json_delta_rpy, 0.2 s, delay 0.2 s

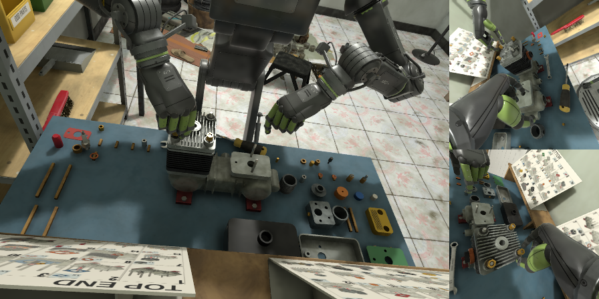R 465 -182 227, 0 -1 -100, 71 70 0, 11, tips 15 29 125, 15 66 125, 6 44 69, -10 42 60, -21 39 55. L 370 73 182, 0 0 -100, -31 95 0, 39, tips 15 -10 124, 15 -84 125, 7 -43 74, -10 -40 66, -21 -39 60. Base. Camera 892 -154 662, -66 13 -74, -1 98 18

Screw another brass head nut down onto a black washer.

{"right": {"position": {"x": 0.9, "y": 0.1, "z": 0.3}, "rotation": {"roll": 0.0, "pitch": 0.1, "yaw": 19.6}, "grip": 0.11, "middle": {"middle_x": 0.0, "middle_y": 0.0, "middle_z": 0.1}, "ring": {"ring_x": 0.1, "ring_y": -0.9, "ring_z": 1.1}, "little": {"little_x": -0.2, "little_y": 0.0, "little_z": 0.9}}}
